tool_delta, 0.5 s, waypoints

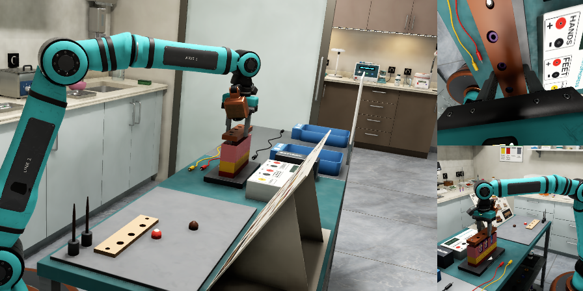R 92 323 1449, 0 100 0, 95 0 -32, 49. Camera 480, 2 25 97, 100 -10 0

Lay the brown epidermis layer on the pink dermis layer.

R500500514501499499515
